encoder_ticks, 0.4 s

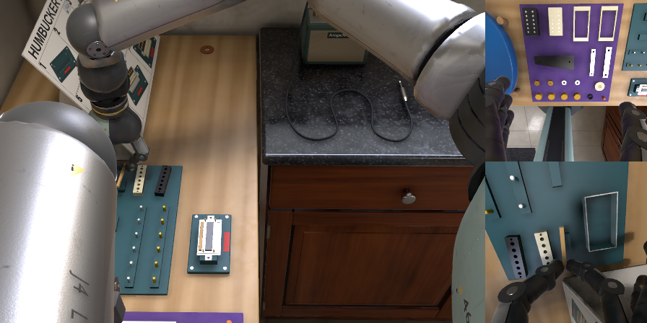R joints 100 50 -123 72 -66 11 113, 599 -456 47, 5 -2 -100, 100 1 5, 1, tips 0 -12 145, 23 93 137, 0 7 147, -23 93 137. L joints 130 4 -116 98 -62 37 -86, 485 -28 256, 0 0 -100, 0 -100 0, 126, tips 0 76 145, 23 -74 147, 0 -74 147, -23 -74 147. Torso joints 718. Base. Camera 311 150 769, 7 -66 -75, -100 -10 0
3188,2618,653,2872,1299,2172,3337,1,0,-12,145,23,93,137,0,7,147,-23,93,137,3529,2091,728,3158,1345,2465,1067,126,0,76,145,23,-74,147,0,-74,147,-23,-74,147,718,0,0,2048

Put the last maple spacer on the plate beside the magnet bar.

3236,2705,674,3164,1219,2011,3489,0,0,-8,144,23,91,137,0,2,145,-23,96,135,3528,2091,727,3157,1345,2465,1066,126,0,76,145,23,-74,147,0,-74,147,-23,-74,147,718,0,0,2048
